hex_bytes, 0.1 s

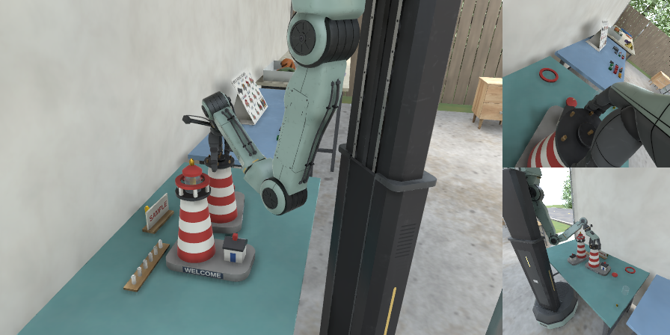R -105 558 1261, -4 100 0, 19 1 98, 103, tips 19 -4 149, 31 120 151, 8 117 150, -13 52 67. Base. Camera 810, 1 42 91, 100 -1 0

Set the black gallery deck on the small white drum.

8008008008008008001498017E18008018117F98008298008007F980D800800800
